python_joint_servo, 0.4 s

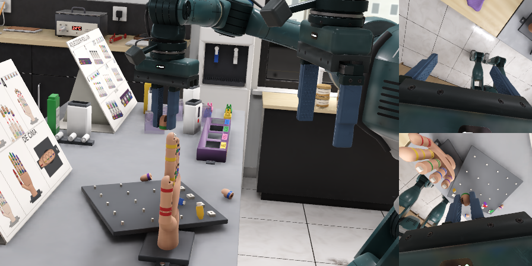R joints 104 20 -93 78 103 -95 5, 512 -75 222, -1 -1 -100, 80 -60 0, 18. L joints -15 125 33 105 126 -94 31, 379 340 332, 0 0 -100, 0 -100 0, 110. Torso joints 360. Base. Camera 684 1033 512, -20 -94 -27, -98 19 7
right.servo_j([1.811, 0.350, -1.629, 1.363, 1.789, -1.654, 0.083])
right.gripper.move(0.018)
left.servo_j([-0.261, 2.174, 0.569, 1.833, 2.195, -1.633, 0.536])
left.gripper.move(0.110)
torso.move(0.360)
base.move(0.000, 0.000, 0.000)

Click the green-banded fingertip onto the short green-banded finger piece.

right.servo_j([1.848, 0.110, -1.546, 1.134, 1.806, -1.743, -0.223])
right.gripper.move(0.000)
left.servo_j([-0.261, 2.175, 0.570, 1.832, 2.197, -1.633, 0.536])
